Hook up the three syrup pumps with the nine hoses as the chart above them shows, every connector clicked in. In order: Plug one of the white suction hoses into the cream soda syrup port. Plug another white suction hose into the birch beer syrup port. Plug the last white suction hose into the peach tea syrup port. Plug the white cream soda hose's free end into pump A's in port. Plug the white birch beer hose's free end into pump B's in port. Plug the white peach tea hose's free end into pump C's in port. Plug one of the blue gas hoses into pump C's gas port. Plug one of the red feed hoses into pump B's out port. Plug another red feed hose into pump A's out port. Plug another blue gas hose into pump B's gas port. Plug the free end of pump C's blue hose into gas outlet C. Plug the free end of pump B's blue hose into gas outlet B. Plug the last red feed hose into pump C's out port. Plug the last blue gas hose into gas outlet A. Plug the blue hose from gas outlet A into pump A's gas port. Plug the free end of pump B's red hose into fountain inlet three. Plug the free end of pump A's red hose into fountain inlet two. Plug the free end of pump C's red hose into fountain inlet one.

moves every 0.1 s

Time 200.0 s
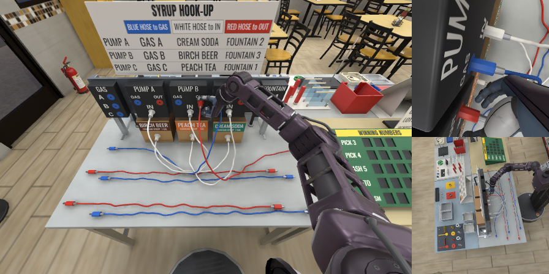C549 R498597378415528545526596488043t513511604i520567605m505568605r491534555l482533550e568576308 E491549

R514494493500499499500
R521489488498496497500
R521482482495490491500e517474500
R518477478495484486500e513460505
R511475476500479484500e510461504
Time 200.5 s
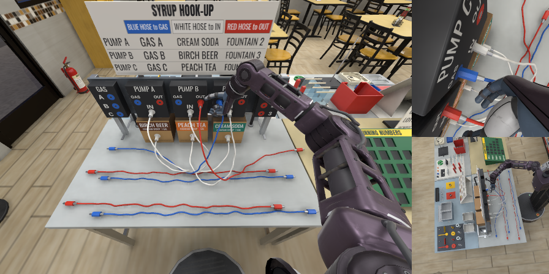C549 R506590370414541530540591489043t513511604i520567605m505567605r491534555l482533550e574567308 E491549

R503477475506477486500e511466500
R498480474513478488500e515469496
R497484475518481490500e518475492
R497487477521484492500e520478489
R497489479523485493500
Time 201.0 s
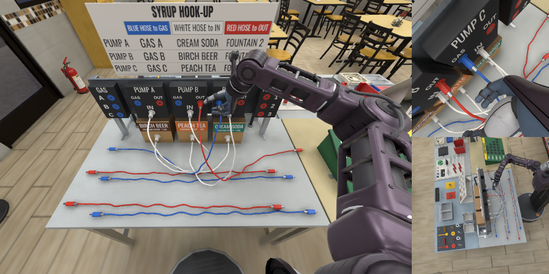C549 R506583358416552515554579529043t513511604i520567605m505567605r491534555l482533550e582554305 E491549

R497491481524487494500
R497492484521490496500
R498495490512494498500
R498498496
hold
